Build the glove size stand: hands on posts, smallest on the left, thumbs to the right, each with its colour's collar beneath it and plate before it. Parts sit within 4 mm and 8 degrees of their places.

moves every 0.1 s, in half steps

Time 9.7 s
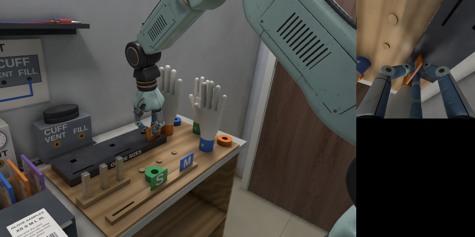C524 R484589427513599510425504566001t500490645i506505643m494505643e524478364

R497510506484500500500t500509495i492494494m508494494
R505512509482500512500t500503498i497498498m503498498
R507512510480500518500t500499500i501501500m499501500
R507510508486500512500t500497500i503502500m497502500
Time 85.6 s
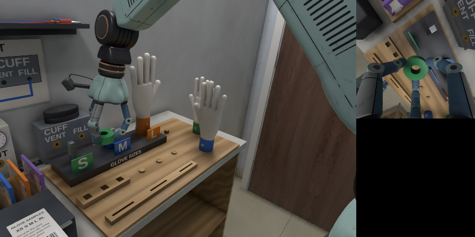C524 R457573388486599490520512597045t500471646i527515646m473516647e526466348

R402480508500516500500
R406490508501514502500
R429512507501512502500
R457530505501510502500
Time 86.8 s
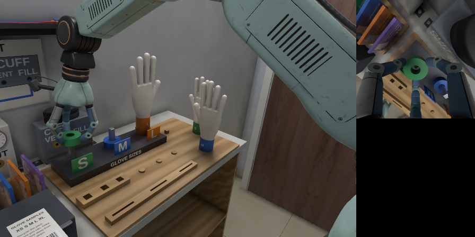C524 R434578390485599493540513591045t500471646i527515646m473516647e512480352

R500526500
R500536500
R500544500
R500544500t500507498i491496497m510494496
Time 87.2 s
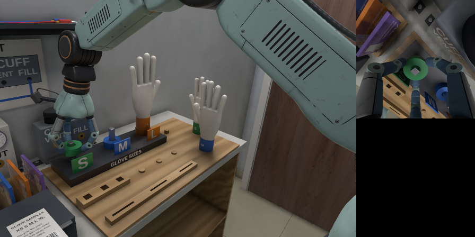C524 R435586390485599493539513591045t500471646i527515646m473516647e510483353

R500538500t500502499i497499499m504498499
R500530500t500499500i501500500m499501500
R500520500t500497500i503501500m497502500
R500512500t500495500i504502500m496502500
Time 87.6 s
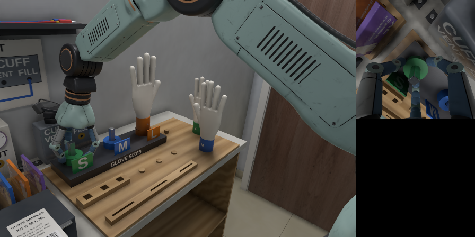C524 R435592390485599493539513591050t500468646i529516646m471517647e508486354

Rt500494500i505503500m496502500
Ri503502500
Rt500498500
hold
R500496500m498501500
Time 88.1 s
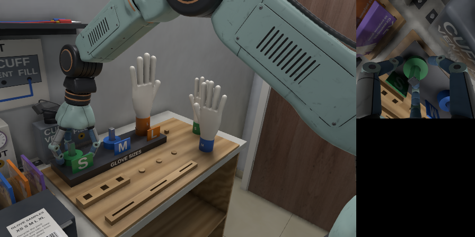C524 R435592390485599493539513591057t500463646i532518646m469518646e508486354

R504474503m497501500
R513448507m499500500
R531430515
R547420524m501500500
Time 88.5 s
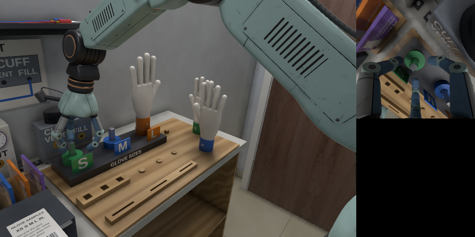C524 R438582392485599493539513591059t500463646i532518646m467519647e513481353

R558420532
R562424535
R567426536502502499500
R569428535505506502500
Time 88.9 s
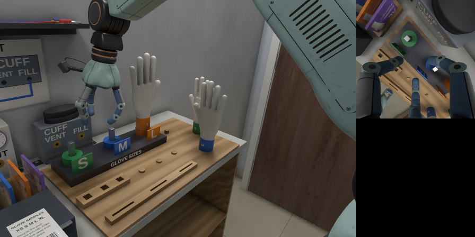C524 R451565400484599493540512591058t500463646i532518646m468519647e524470352

R572432536506508503500
R574434535507508505500
R576438536507508505500
R579440537507508505500
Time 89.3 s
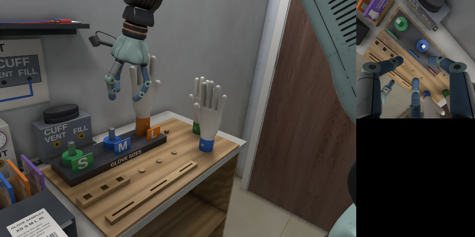C524 R467550408480598500545509589058t500463646i532518646m468519647e537460347

R579444537508508507500
R581448536510508506500
R585452536509508504500
R588456536507508505500
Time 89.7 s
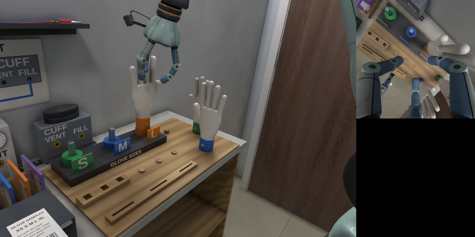C524 R486538416475596508550506586058t500463646i532518646m468519647e548453341

R591464537507508505500
R593472536510510506500
R595480533510510506500
R598492529507508505500
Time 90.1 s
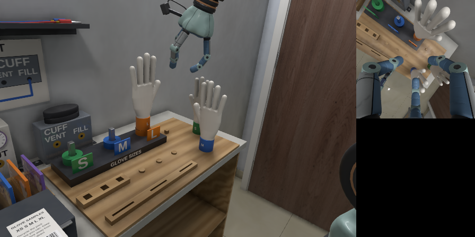C524 R506532424470594516556504583058t500463646i532518646m468519647e557449335

R598512526507508505500
R595532519510508506500
R583554510510508506500
R568572499507510505500
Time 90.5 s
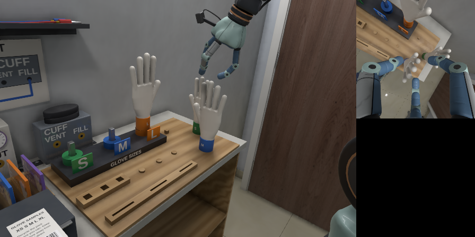C524 R527538428466591524560502580058t500463646i532519646m468519647e561448333

R548588492507510505500
R529594486507508505500
R514582488506504503500
R504564491503502501500
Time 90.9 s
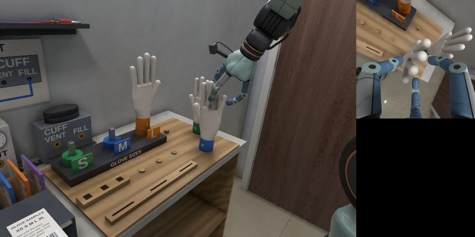C524 R534555426464589530564501576058t500463646i532519646m468519647e561449337

R500536496
hold
hold
hold
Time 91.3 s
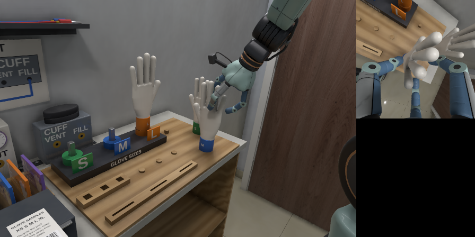C524 R534561425464588530565500576058t500463646i532519646m468519647e561449339

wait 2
R498498501
hold
R498500501
hold
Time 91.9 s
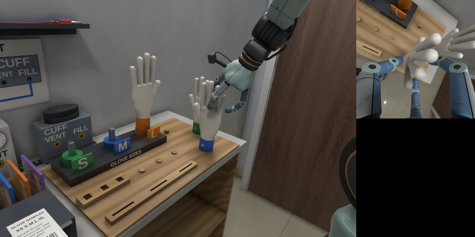C524 R534561426464588530565500576058t500463646i532519646m468519647e561449339

hold
R498514501
R496528502t500505500i496498500m504497500
R495534503
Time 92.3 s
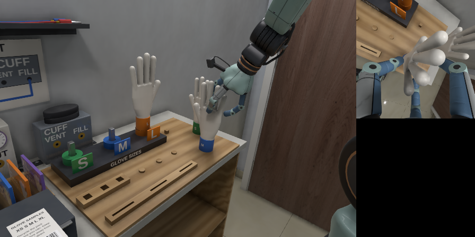C524 R534565426464588530565500576054t500465646i531518646m469518647e560450341

R496532505m504497500
R497532504t500503500i496498500m504498500
R496530502m503498499
R498518501t500507498i492495497m509495497
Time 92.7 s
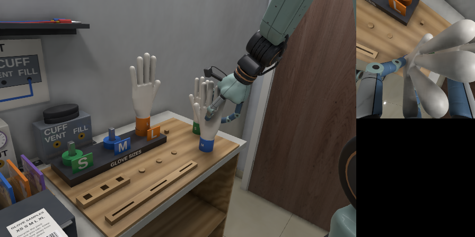C524 R533572427465589530565500576045t500469646i526515646m474515646e559452347

Rt500502499i498499499m503499499
Rt500506498i493496498m508496498
Rt500502501i499500502m501500502
hold
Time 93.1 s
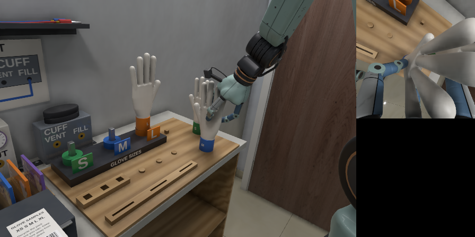C524 R533572426464588530565500576034t500474646i521513645m479512646e559453347

Rt500496502i499499502m501499502
Ri497498501m503498501
Rt500497500i496497500m504497500
Ri495497500m505497500
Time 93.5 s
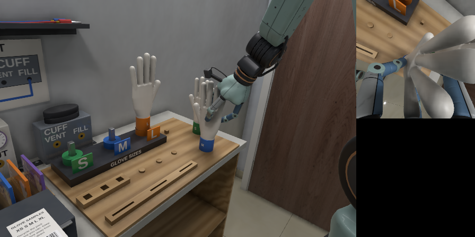C524 R533572426464588530565500576033t500470647i519511647m481511647e559453347

Ri495497500m505497500
Ri495497500m505497500
Ri495497500m505497500
Ri495497499m506497499
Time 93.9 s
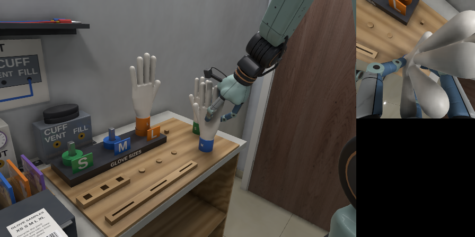C524 R533572426464588530565500576026t500470647i514508647m486508648e559453347

Rt500503499i496498498m504497497
Rt500509497i492495495m509494494
Rt500515495i488492492m513491491
Rt500515495i489492493m512491492
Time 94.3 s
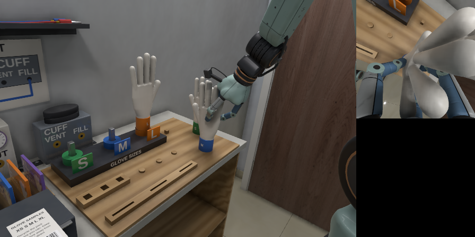C524 R533572426465588530565500576018t500471646i509507644m491508645e559453347

R500496500t500515495i492492495m510489493
R499478498m506489495
R495458496500504500500t500514495i495491496
R479456482504512503500m505488495
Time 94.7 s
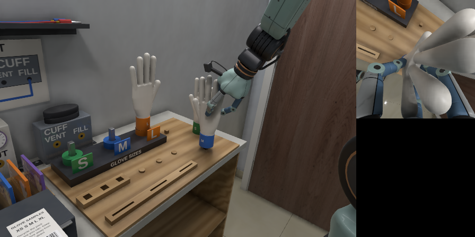C524 R532566426465588532567500574016t500471646i507507644m493507644e560451344

R457466467508522507500
R439476456508528511500
R433484452507532512500i496490496m504487495
R432490455507532512500
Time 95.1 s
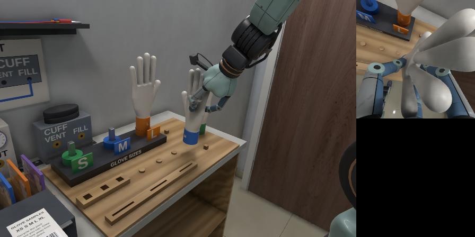C524 R520562418467584543580500560016t500471646i507506644m493507645e559448331

R432490459508532511500
R434490463510532510500i498491496m504487495
R436492466509534509500
R438492470508534507500t500515494m503487495
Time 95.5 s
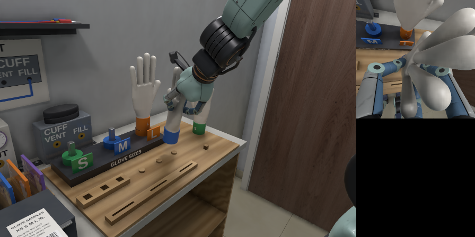C524 R505560409476577559594502535016t500470647i507506644m493506645e558447326

R439492472506532503500
R441490475507532501500i499491497m502487495
R443490479506534499500
R443490483505534497500
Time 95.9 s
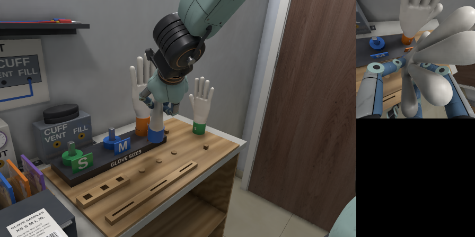C524 R492558404493574567599501510016t500470647i508505644m493506645e550449328

R443490488503534496500t500516494i500490497m502488496
R445488491501534497500
R448486492498536496500
R450486495496534497500
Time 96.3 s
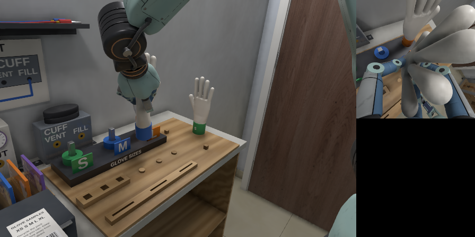C524 R481555402513574566599497483016t500470647i508505644m493506645e537454331

R448486501496534500500
R447484504492534502500
R447482508490532503500
R448480513489532506500
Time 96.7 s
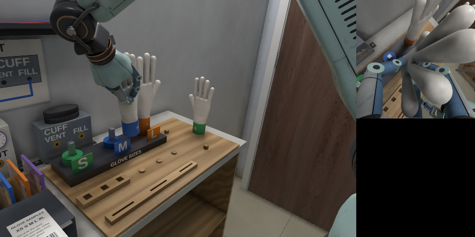C524 R471552403527577557592497461016t500470647i508505644m493506645e525462336

R446478518489530508500
R445478525487530514500
R446482531487528514500
R455496531488522511500
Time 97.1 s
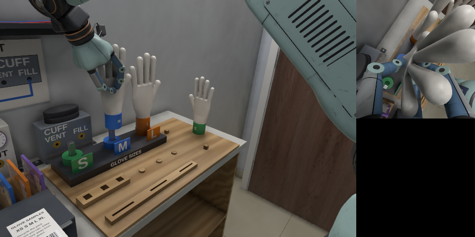C524 R458548408532586540580498439016t500470647i508505644m493506645e515472343

R466508525489516508500
R483508514493510504500
R496502505
hold
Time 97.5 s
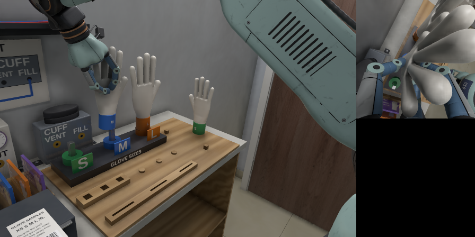C524 R455550410533588534575497434016t500470647i508505644m493506645e510480348

hold
R503494496505500497500
R504492495511500494500
R504496495512500493500
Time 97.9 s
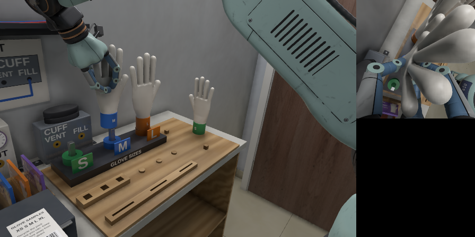C524 R456549410535585538575499434016t500470647i508505644m493506645e510479346

R503502496510500493500
R501504497
hold
hold
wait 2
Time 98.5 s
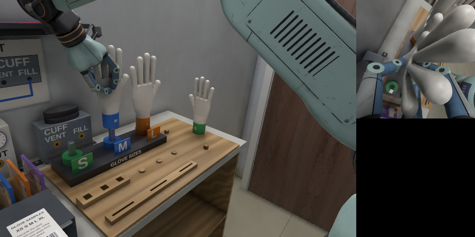C524 R456549409537583541575498434016t500470647i508505644m493506645e509479345

hold
R502500499
hold
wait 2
R500504500
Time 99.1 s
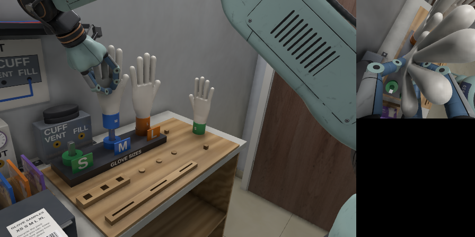C524 R456550409537583541575498434016t500470647i508505644m493506645e509479345

R502508499
R502508499
R500508500
R500510500
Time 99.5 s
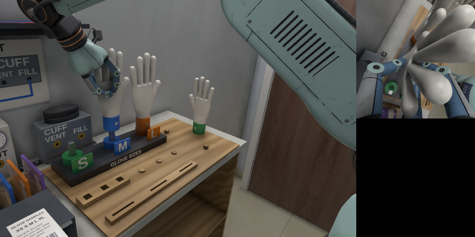C524 R456551409537583541575498434016t500470647i508505644m493506645e509479345

R500508500
R500504500
hold
hold
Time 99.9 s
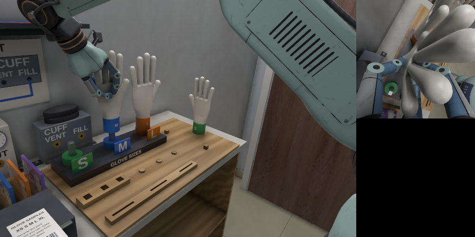C524 R456553409537583541575498434016t500470647i508505644m493506645e509479346

R500510500
R498522501499500498500
R498528501
R498528501t500513495i499495498m503495497
